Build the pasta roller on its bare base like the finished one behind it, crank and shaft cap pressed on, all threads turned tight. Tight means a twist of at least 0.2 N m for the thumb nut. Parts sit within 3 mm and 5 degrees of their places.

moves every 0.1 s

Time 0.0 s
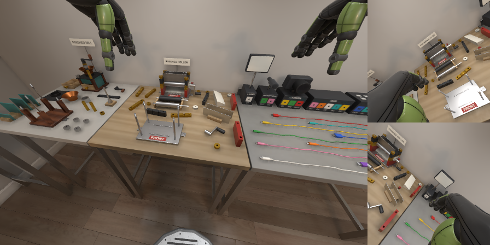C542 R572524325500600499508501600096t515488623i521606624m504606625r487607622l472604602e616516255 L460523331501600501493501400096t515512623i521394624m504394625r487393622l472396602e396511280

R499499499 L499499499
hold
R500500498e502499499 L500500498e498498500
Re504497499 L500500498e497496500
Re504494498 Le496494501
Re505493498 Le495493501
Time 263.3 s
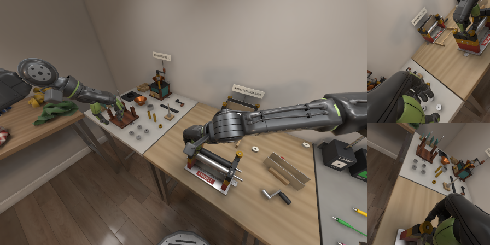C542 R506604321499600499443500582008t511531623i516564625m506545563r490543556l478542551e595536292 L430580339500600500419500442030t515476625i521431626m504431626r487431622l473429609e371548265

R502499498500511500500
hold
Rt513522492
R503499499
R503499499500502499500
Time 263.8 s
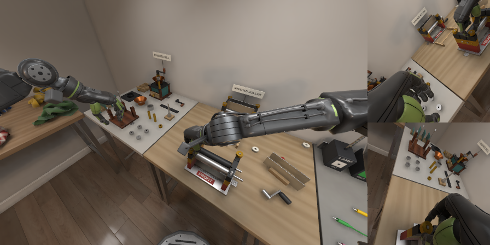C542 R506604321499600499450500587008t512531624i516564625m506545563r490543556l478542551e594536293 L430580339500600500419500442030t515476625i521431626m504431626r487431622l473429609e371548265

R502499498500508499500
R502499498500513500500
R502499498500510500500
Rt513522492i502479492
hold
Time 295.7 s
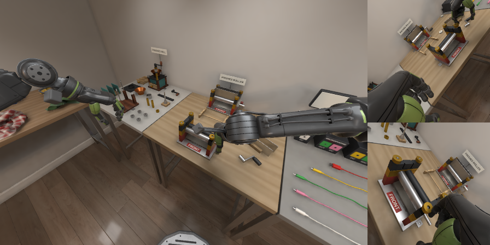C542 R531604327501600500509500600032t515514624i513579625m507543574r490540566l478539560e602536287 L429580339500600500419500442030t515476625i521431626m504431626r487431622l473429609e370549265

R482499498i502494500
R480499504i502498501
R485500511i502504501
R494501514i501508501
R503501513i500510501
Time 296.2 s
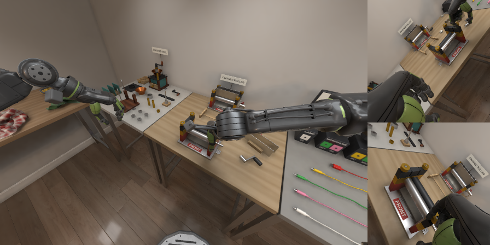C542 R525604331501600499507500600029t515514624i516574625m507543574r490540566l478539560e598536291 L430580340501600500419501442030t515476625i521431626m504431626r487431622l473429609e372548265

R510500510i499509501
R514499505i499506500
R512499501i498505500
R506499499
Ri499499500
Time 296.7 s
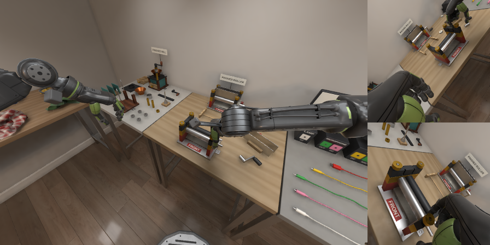C542 R529604333500600499507501600034t515514624i515583626m507543574r490540566l478539560e600537289 L430580339500600500419500442030t515476625i521431626m504431626r487431622l473429609e371548265

Ri500498500
Ri500497500
Ri500497500
Ri500496500
R503499497
R504499495
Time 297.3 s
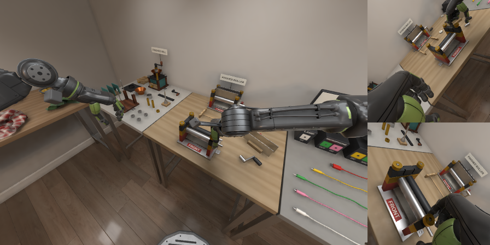C542 R529604333500600500507500600033t515514624i515582626m507543574r490540566l478539560e600537288 L430580339500600500419500442030t515476625i521431626m504431626r487431622l473429609e371548265

R505499494i501495499
R505499493e503497497
R506500493i500492499e502497497
R505499493i500490499
R503499492i500489500
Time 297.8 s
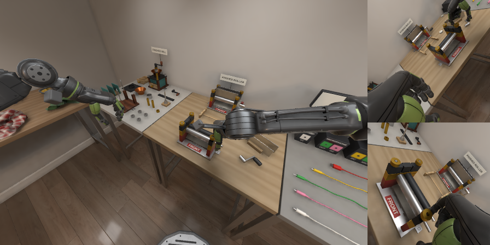C542 R532604331500600500508500600034t515514624i514584625m507543574r490540566l478539560e602537286 L430580339500600500419500442030t515476625i521431626m504431626r487431622l473429609e371548264

R501499492i501489500
R499499492i502489500
R497499492i503490500
R494499493
R492499495
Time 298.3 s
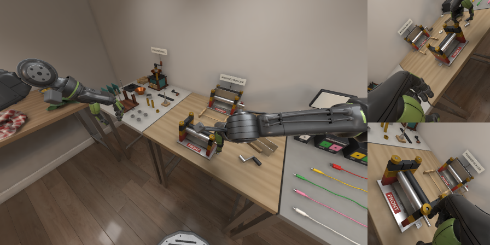C542 R532604328501600500509500600030t515514624i514576625m507543574r490540566l478539560e602537286 L430580339500600500419500442030t515476625i521431626m504431626r487431622l473429609e370548265

R491499496i503496500
R489499497i503499500
R489499500i503503500
R491500502i502507501
R493501503i501511501
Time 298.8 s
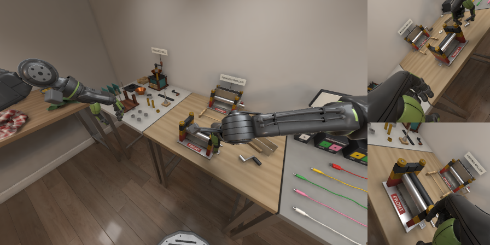C542 R528604327500600500508500600026t515514624i517567624m507543574r490540566l478539560e600536289 L430580340500600500419501442030t515476625i521431626m504431626r487431622l473429609e371549266

R495501503i500514501
R497500504i499516501
R499500505i499516501
R501500507i498515501
R503499507i498513500
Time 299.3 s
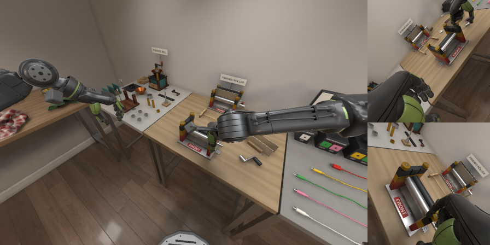C542 R526604329500600499507501600032t515515624i518579625m507543574r490540566l478539560e598537290 L430580340500600500419501442030t515476625i521431626m504431626r487431622l473429609e372548266

R504499506i498510500
R505499504
R506499503i497501500
R506499502i498495500
R506499501i499492500
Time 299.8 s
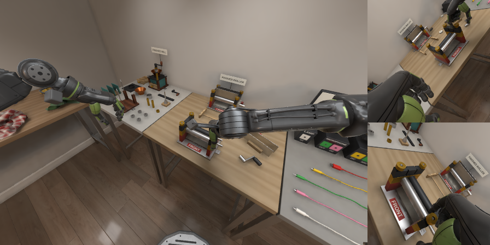C542 R527604332500600499507501600036t515514624i515588625m507543574r490540566l478539560e599537289 L430580339500600500419500442030t515476625i521431626m504431626r487431622l473429609e371548265

R506499500i500491500
R507499498i500490499
R508499497i500490499
R507499495i500490499
R506499494i500489499
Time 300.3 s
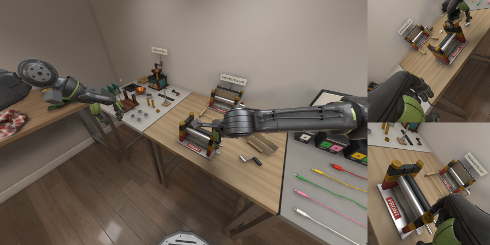C542 R530604331500600499507501600034t515514624i515584625m507543574r490540566l478539560e602538287 L430580339500600500419500442030t515476625i521431626m504431626r487431622l473429609e371548264

R505499493i500489500e502497497
R503499492i501488500
R501499492
R500499492i502489499
R497499492
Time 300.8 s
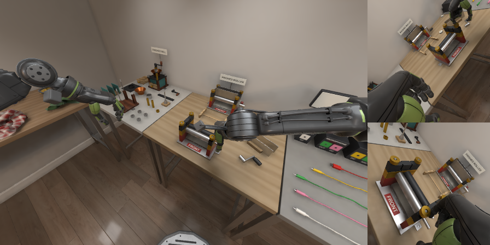C542 R532604329500600500508500600031t515514624i514578625m507543574r490540566l478539560e603537286 L430580339500600500419500442030t515476625i521431626m504431626r487431622l473429609e371548265

R494499493i502492499
R493499494i502495500
R492499496i502498501
R491499497i502502501
R492499499i502505501
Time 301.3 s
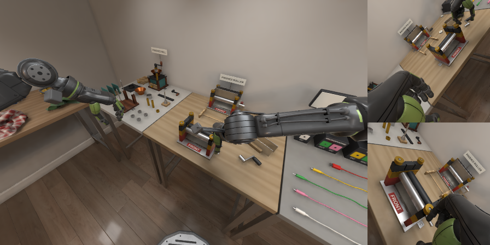C542 R530604327500600500508500600026t515515624i515569625m507543574r490540566l478539560e601536288 L430580340500600500419500442030t515476625i521431626m504431626r487431622l473429609e371548265

R493500501i502508501
R493500502i501510501
R494500503i500513501
R496500504i500515501
R497500505i499516501
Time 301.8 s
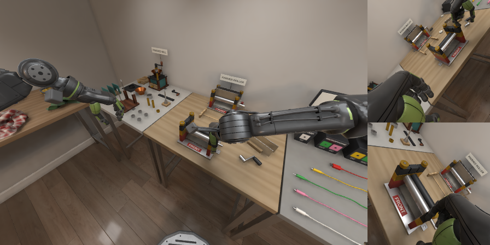C542 R526604328500600500507500600027t515515624i517571625m507543574r490540566l478539560e599536290 L430580340500600500419501442030t515476625i521431626m504431626r487431622l473429609e371548266

R499500506i498517500
R502500507i498515500
R504499506i498512499
R505499504
R506499503i497502500
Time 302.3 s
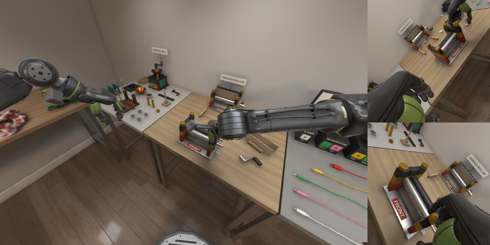C542 R526604331500600499507501600037t515514624i516589625m507543574r490540566l478539560e598537290 L430580340500600500419500442030t515476625i521431626m504431626r487431622l473429609e371548265

R505499502i498495500
R505498501i499491500
R506499500i500490500
R507499499i500490500
R507499497i500490500
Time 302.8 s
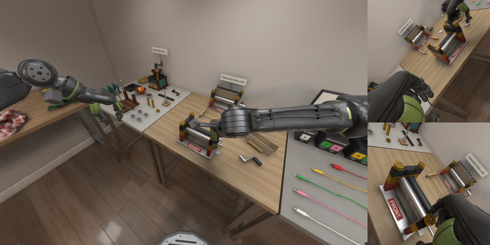C542 R529604332500600499507500600035t515514624i515585625m507543574r490540566l478539560e600537288 L430580339500600500419501442030t515476625i521431626m504431626r487431622l473429609e371548265

R508499496i500490500
R507499494i500489500
R505499493i501489500e502496497
R504499493i501488499
R502499492
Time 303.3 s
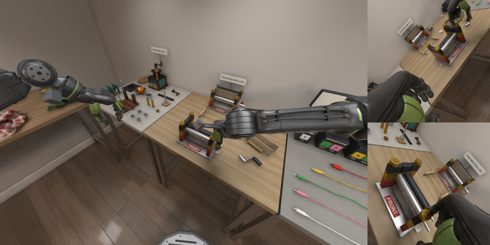C542 R532604331500600500508500600033t515515624i514582626m507543574r490540566l478539560e602536286 L430580339500600500419500442030t515476625i521431626m504431626r487431622l473429609e371548264

R500499491i502489499
R498499492
R496499492i503492500
R493499493
R492499495i502497500
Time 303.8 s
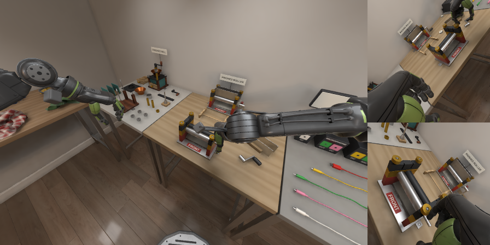C542 R531604328501600500508500600028t515515624i515572625m507543574r490540566l478539560e602536286 L430580339500600500419500442030t515476625i521431626m504431626r487431622l473429609e371548265

R492499497i502501500
R492499499i501504501
R492500500i501507501
R493500501i500510501
R495500502i500512501
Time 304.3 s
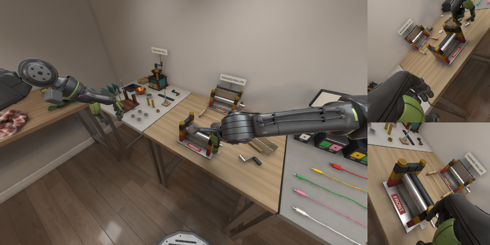C542 R528604327500600500508500600027t515515624i517569625m507543574r490540566l478539560e600536289 L430580340500600500419500442030t515476625i521431626m504431626r487431622l473429609e371548266

R496500503i500514501
R496500504i499515501
R498500506i499516501
R500500507i498516500
R503500507i498515500
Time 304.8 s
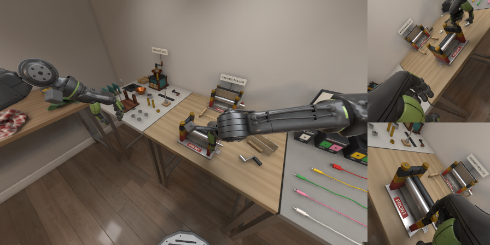C542 R526604329500600499507501600031t515515624i517579626m507543574r490540566l478539560e598536291 L430580340501600500419501442030t515476625i521431626m504431626r487431622l473429609e372548266

R505499506i497511499
R506499504
R506499502i498500499
R505498501i500492500
R505498500i501490500
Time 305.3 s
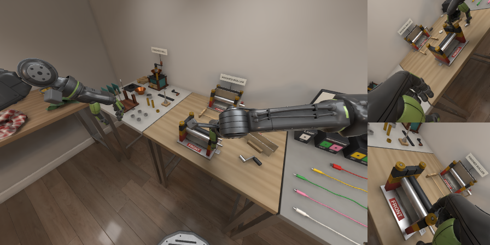C542 R527604332500600499507501600036t515514624i514588625m507543574r490540566l478539560e599537289 L430580339500600500419500442030t515476625i521431626m504431626r487431622l473429609e371548265

R506499499i501490501
Ri500490500
Ri500489500
Ri500489500
Ri500488500
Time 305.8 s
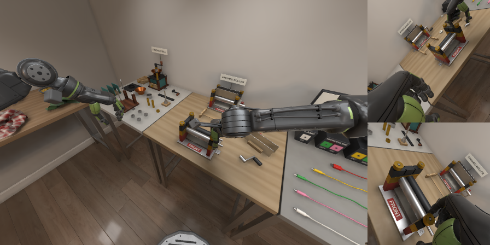C542 R529604332500600500507500600034t515514624i515584625m507543574r490540566l478539560e600537288 L430580339500600500419500442030t515476625i521431626m504431626r487431622l473429609e371548264

Ri500487499
R503500496i500487499
R506500495i500486499
R507500494i500486499
R506499493i500485499
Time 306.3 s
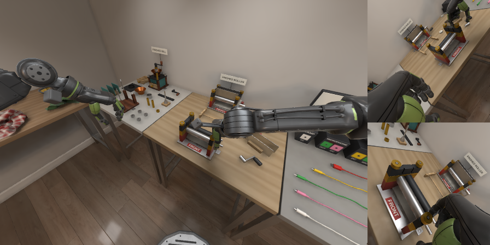C542 R531604332500600500508500600033t515515624i514582625m507543574r490540566l478539560e602537287 L430580339500600500419500442030t515476625i521431626m504431626r487431622l473429609e371548264

R504499492i501485499
R502500492
R500499492i503488498
R498499492e498496500
R496499492
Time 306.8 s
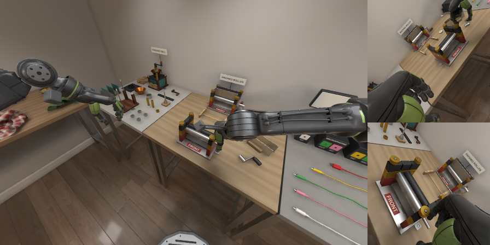C542 R532604329500600499508500600028t515515624i515572624m507543574r490540566l478539560e603537286 L430580339500600500419500442030t515476625i521431626m504431626r487431622l473429609e370548265

R495499493i502497500
R494499495i501500501
R493499496i501503501
R491500497i501505501
R490500498i502506501
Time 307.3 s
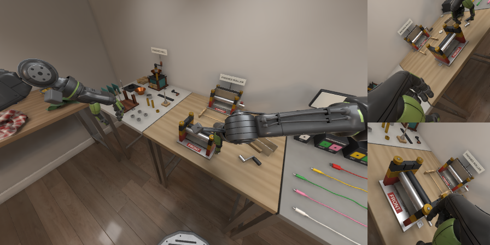C542 R530604327501600500509500600027t515515624i514571624m507543574r490540566l478539560e601536288 L430580340500600500419500442030t515476625i521431626m504431626r487431622l473429609e370549265

R490500500i502507501
R499499500500500500500i503509501
R500500499500499500500i503510501
R498500500500498500500i502511501
Ri502512501
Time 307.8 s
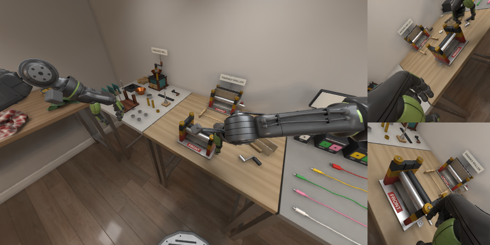C542 R531604327501600500509500600028t515515624i516573625m507543574r490540566l478539560e601536288 L430580340500600500419500442030t515476625i521431626m504431626r487431622l473429609e371549266

Ri502513501
Ri502514501
Rt500503500i500509501
R498500497500498501500i500507500
R500500493
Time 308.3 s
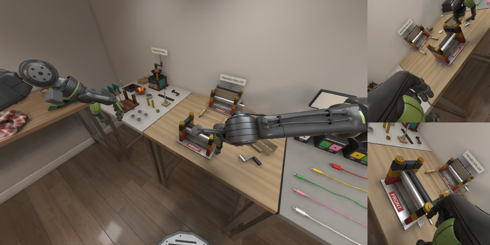C542 R531604326500600500508500600028t515517624i515577625m507543574r490540566l478539560e602537287 L430580340500600500419500442030t515476625i521431626m504431626r487431622l473429609e371548266

R505500499i500505500
R511499511
R510499520i500503501
R503499525
R492500522i499500500
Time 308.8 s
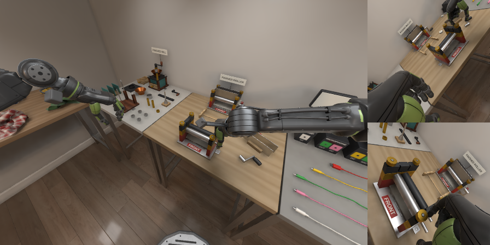C542 R533604334500600499507501600029t515517624i516580626m507543574r490540566l478539560e604538286 L430580340500600500419500442030t515476625i521431626m504431626r487431622l473429609e371548265

R484499517i499496499e481497514
R486499509
R494499502
hold
R502499499500500500500
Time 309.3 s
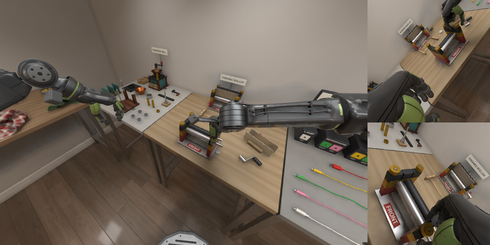C542 R528604338500600500507500600027t515517624i515576625m507543574r490540566l478539560e599537290 L430580339500600500419501442030t515476625i521431626m504431626r487431622l473429609e371549265

R502499499
hold
R502498499
R504498498
R505498498
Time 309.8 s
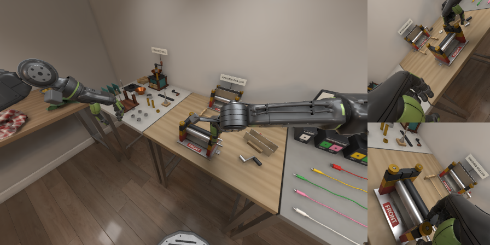C542 R529604337500600499507501600027t515517624i515576625m507543574r490540566l478539560e599537289 L430580339500600500419500442030t515476625i521431626m504431626r487431622l473429609e371549265

R503499498
hold
hold
Rt500502500i500498500
R501500498t500504500i500496500
R501500498t500504500i500495500
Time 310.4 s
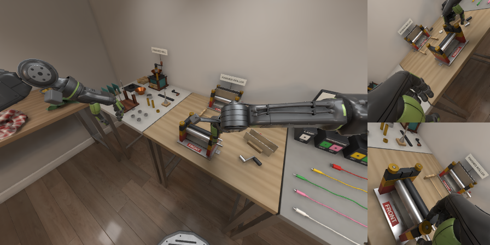C542 R529604337500600499507501600024t515520624i515574625m507543574r490540566l478539560e599537289 L430580339500600500419500442030t515476625i521431626m504431626r487431622l473429609e371549265

Rt500504500i500496500
Rt500504500i500496500
Ri500496500
Rt500504500i500496500
Rt500504500i500496500
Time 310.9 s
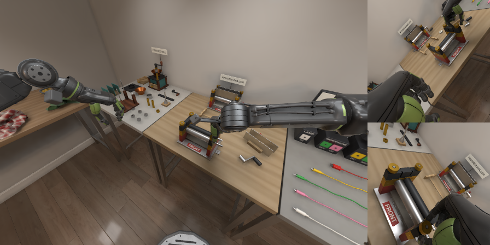C542 R529605337500600499507501600016t515525624i515568625m507543574r490540566l478539560e599537289 L430580339500600500419500442030t515476625i521431626m504431626r487431622l473429609e371549265

Rt500504500i500496500
R501499499500501500500t500504500i500496500
R501499499500507500500t500504500i501496500
R500499499501513500500t500504500i500501500
R500499499501516500500t500504499i501495499
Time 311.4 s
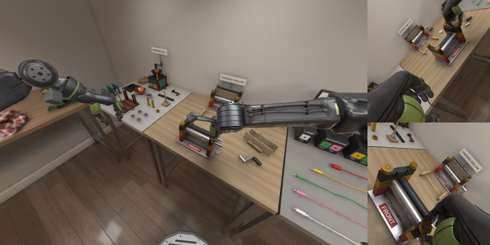C542 R529604337500600500520500598011t515529625i515566626m507543574r490540566l478539560e597537291 L430580339500600500419500442030t515476625i521431626m504431626r487431622l473429609e371549265

R501499499500516500500t502512496i502486496m500500498r500500498l501500498
R501499499500516500500t503520493i503478492m500500497r500500497
R501499499500516500500t504522492i503478491m500500497l501500497e484496508
R501499499500516500500t505522493i503478492m500500497r500500497
R501498498500515500500t507523492m500500497r500500497l501500497
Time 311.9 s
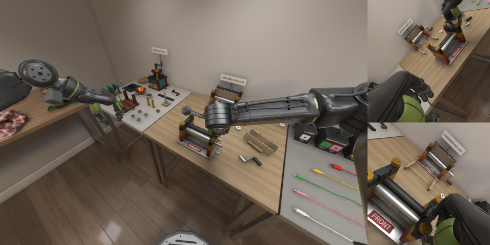C542 R529605337500600500549500587008t512530624i515563625m507543570r490540562l479539556e590536295 L430580339500600500419500442030t515476625i521431626m504431626r487431622l473429609e371548265

R501498498500509500500m500500497r500500497
Rm500500497r500500497l500500498
R501499498500501500500m500500497r500500497l500500498
hold
Rt509523492m500500497r500501498l500501498
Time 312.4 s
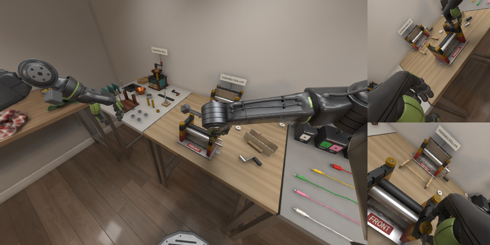C542 R529605337500600500553500585008t512530624i515564625m507544566r491540558l479539553e588537296 L430580339500600500419500442030t515476625i521431626m504431626r487431622l473429609e371548265

R501499498500501500500
R501499498500507500500
R500498499500513500500m500501499r499501499l500501499
R500499499500516500500
R500499499500516500500
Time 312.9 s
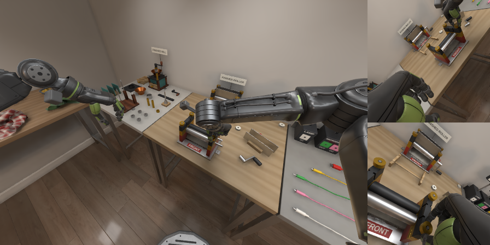C542 R529605337501600500566500575009t511530624i515563625m507544563r490541557l479541551e584537298 L430580339500600500419500442030t515476625i521431626m504431626r487431622l473429609e371548265

R501499499500517500500t511523492r500501499l500501499
R501499499500516500500
R501498498500510500500
Rt513523492i503479492r500501499
hold
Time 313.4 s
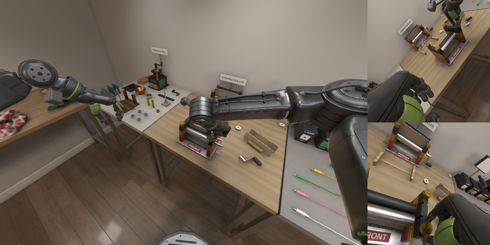C542 R529605337501600499580500560009t510530624i515564625m507544563r490542556l478542551e580539300 L430580339500600500419500442030t515476625i521431626m504431626r487431622l473429609e371548264

hold
R500499499500507500500t514523492e491492501
R499499500500513500500e484487502
R498498502500510500500
hold
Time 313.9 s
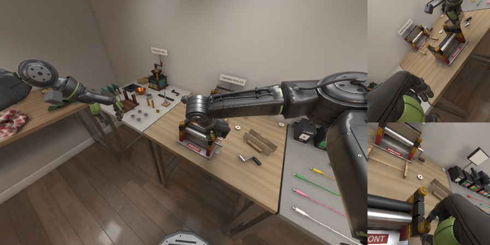C542 R529605337501600498587500550008t513531624i515563625m507544563r490543555l478542550e576535301 L430580340500600500419501442030t515476625i521431626m504431626r487431622l473429609e371549265

hold
R499498503501500501500
R501499499500500500500
hold
hold
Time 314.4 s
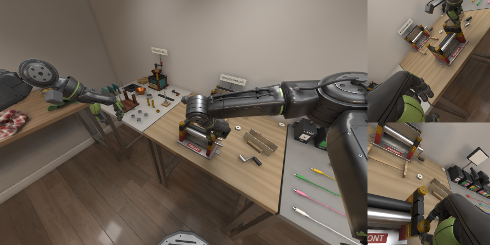C542 R530605336502600498587500550007t514531624i515563625m507544563r490543555l478542550e576535301 L430580340500600500419500442030t515476625i521431626m504431626r487431622l473429609e371549265

hold
Rt509519493i502483494
R499499503501500501500t504508498i501493498
R498498504502500501500t500499500i500501500
R498498504t501497500i500503500
R499499503501500501500t502496500i500504500
R500499501t502492500i500507500m500499504r500499504l500499503
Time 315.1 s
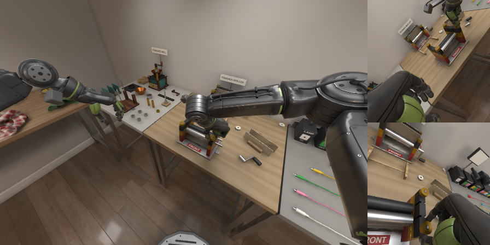C542 R529604338501600499587500550013t514528624i515567625m507544563r490543555l478542550e576535300 L430580340500600500419500442030t515476625i521431626m504431626r487431622l473429609e371549265

Ri500507500m500500506
Rt500495500i500504500m500500506r500498507l501498506
Rm499500506r500499504l500499503
Ri500499500m499499505
Rr500500502l500500502
